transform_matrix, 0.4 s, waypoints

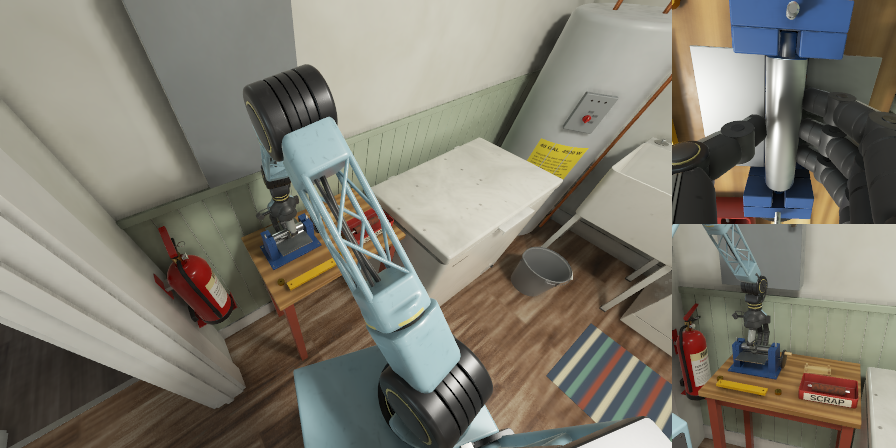R 732 188 110, 0 0 -100, 95 32 0, 25, tips 0 -26 175, 30 22 178, 0 22 178, -30 22 178. Camera 16 183 916, 64 -18 -75, -27 -96 0
matrix: -0.321 0.947 -0.002 0.732 0.947 0.321 0.002 0.188 0.003 -0.001 -1.000 0.110; gripper: 0.025; thumb: 0.000 -0.026 0.175; index: 0.030 0.022 0.178; middle: 0.000 0.022 0.178; ring: -0.030 0.022 0.178

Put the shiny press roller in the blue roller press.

matrix: -0.322 0.947 -0.002 0.731 0.947 0.322 0.002 0.188 0.002 -0.001 -1.000 0.121; gripper: 0.028; thumb: 0.000 -0.027 0.175; index: 0.030 0.024 0.178; middle: 0.000 0.024 0.178; ring: -0.030 0.024 0.178
